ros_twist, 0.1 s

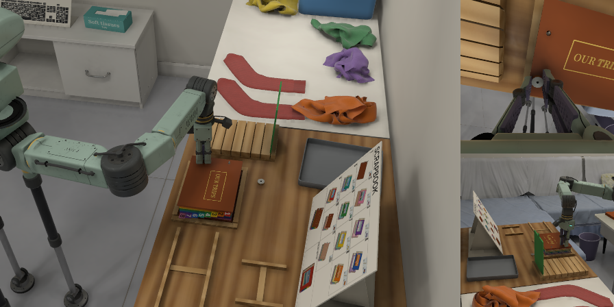R 622 334 74, 0 0 -100, 41 -91 0, 19. Base. Camera 1116 -771 1191, -25 69 -68, 93 36 1

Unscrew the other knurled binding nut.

twist: {linear: {x: 0.000, y: 0.000, z: 0.000}, angular: {x: 0.00, y: 0.01, z: 2.11}}
gripper: {position: 0.014}
cmd_vel: {linear: {x: 0.000, y: 0.000}, angular: {z: 0.00}}
